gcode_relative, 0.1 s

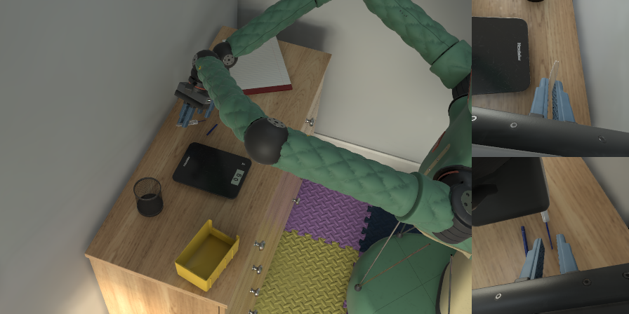R 911 -8 43, 15 55 -82, 97 -26 0, 20. L 939 98 90, 16 60 -78, 97 -26 0, 8. Camera 344 1249 1569, 21 -58 -79, -93 -36 2

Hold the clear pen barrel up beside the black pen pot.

T1 G91 G1 X0.3 Y2.1 Z-2.9 A-0.4 B0.2 C-0.5 S20.1
T2 G91 G1 X0.0 Y0.0 Z0.0 A0.0 B0.0 C0.0 S0.1
